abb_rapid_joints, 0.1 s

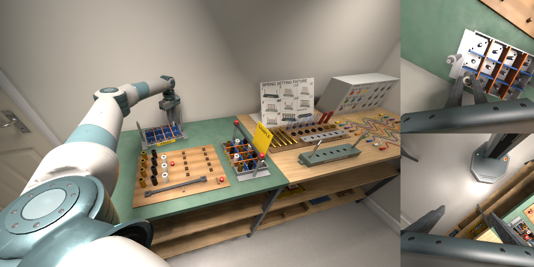R joints 123 56 -95 124 -62 98 -111, 443 -275 330, 0 0 -100, 0 100 0, 128. L joints 84 60 -90 53 -90 84 -98, 644 669 60, 0 0 -100, -100 1 0, 23. Torso joints 727. Base. Head 37 39. Camera 123 52 603, 62 47 -63, 60 -80 0
T_ROB_R: MoveAbsJ [123.3,55.8,-95.1,123.9,-61.9,98.0,-110.6], vmax, fine, tool0;
T_ROB_R: g_MoveTo 128.0;
T_ROB_L: MoveAbsJ [83.7,59.8,-89.6,52.5,-89.5,83.9,-97.9], vmax, fine, tool0;
T_ROB_L: g_MoveTo 22.6;
Set_torso [726.9];
Set_base [0.0,0.0,0.0];
Set_head [36.9,38.9];

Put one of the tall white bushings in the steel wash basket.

T_ROB_R: MoveAbsJ [123.3,55.7,-95.1,123.9,-61.9,98.0,-110.7], vmax, fine, tool0;
T_ROB_L: MoveAbsJ [83.6,59.8,-89.7,52.5,-89.5,83.8,-97.9], vmax, fine, tool0;
T_ROB_L: g_MoveTo 37.6;
